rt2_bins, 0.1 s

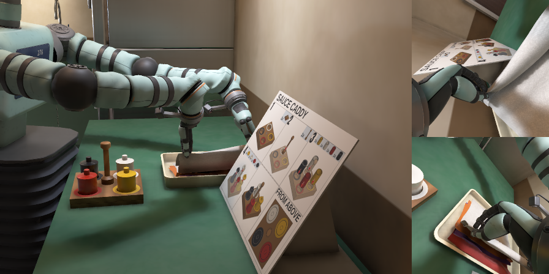R 548 -44 87, 2 -8 -100, -17 98 -8, 0, tips 11 28 105, 18 39 100, 4 38 97. L 722 2 109, 40 -10 -91, -28 93 -22, 0, tips 10 -30 105, 18 -38 99, 4 -38 97. Base. Camera 738 -1175 483, -11 95 -29, 99 12 1

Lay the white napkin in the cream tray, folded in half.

0 128 129 128 130 128 128 255 128 128 128 128 128 128 128 128 128 127 129 128 129 130 128 254 128 128 128 128 128 128 128 128 128 128 128 128
